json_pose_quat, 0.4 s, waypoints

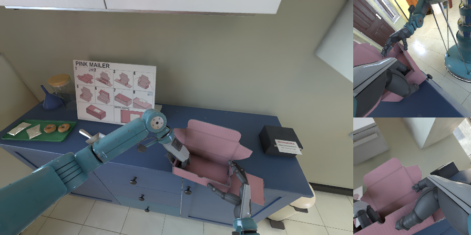R 410 -99 852, 68 73 -13, 72 -62 30, 96, tips 15 -8 123, 21 103 125, 4 104 125. L 440 66 820, 1 10 -100, 19 98 10, 4, tips 15 -39 123, 21 -58 125, 4 -59 124. Base. Head 10 44. Camera 151 15 1361, 71 13 -69, 18 -98 0
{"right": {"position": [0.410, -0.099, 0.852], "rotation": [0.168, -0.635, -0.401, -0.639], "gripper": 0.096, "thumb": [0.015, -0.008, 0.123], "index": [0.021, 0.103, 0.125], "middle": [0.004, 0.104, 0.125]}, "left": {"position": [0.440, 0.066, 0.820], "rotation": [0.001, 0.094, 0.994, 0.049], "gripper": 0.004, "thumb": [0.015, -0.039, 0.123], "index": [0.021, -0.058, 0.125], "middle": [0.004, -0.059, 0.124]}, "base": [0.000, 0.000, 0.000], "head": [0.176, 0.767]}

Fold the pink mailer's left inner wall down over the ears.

{"right": {"position": [0.410, -0.095, 0.850], "rotation": [0.187, -0.631, -0.409, -0.632], "gripper": 0.091, "thumb": [0.016, -0.005, 0.124], "middle": [0.001, 0.100, 0.126]}, "left": {"position": [0.440, 0.066, 0.817], "rotation": [0.005, 0.094, 0.995, 0.044], "gripper": 0.000, "thumb": [0.019, -0.067, 0.109], "index": [0.020, -0.038, 0.116], "middle": [0.005, -0.050, 0.120]}}
